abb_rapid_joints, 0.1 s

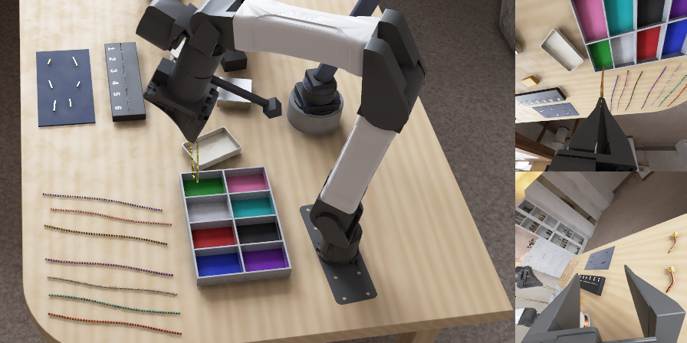R joints -60 8 142 61 17 97, 308 -378 111, 75 61 -25, 37 -70 -61, 75. L joints 39 -8 106 65 93 8, 266 135 142, 25 -15 -96, 51 86 0, 2. Camera 507 1007 1100, -25 -61 -75, -96 28 9
T_ROB_R: MoveAbsJ [-59.8,7.9,142.2,61.1,17.0,97.0], vmax, fine, tool0;
T_ROB_R: g_MoveTo 75.0;
T_ROB_L: MoveAbsJ [39.0,-7.7,106.5,64.5,92.6,7.9], vmax, fine, tool0;
T_ROB_L: g_MoveTo 2.5;

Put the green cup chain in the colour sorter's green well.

T_ROB_L: MoveAbsJ [41.1,-8.5,107.0,64.9,93.4,9.5], vmax, fine, tool0;
T_ROB_L: g_MoveTo 2.2;
